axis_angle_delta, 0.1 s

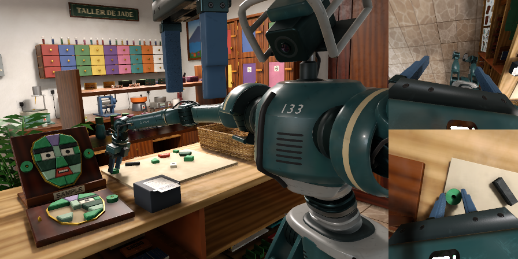R 406 -769 33, 23 -25 -94, -71 -70 1, 36. L 409 252 423, 0 0 -100, 0 -100 0, 110. Base. Camera 528 572 438, -35 -92 -19, -93 36 -5

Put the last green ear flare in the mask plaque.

right position: 0.1 0.1 2.1; rotation: -0.05 -0.24 0.97 0.2; gripper: 0.0
left position: 0.0 0.0 0.0
base: 0.0 0.0 0.0
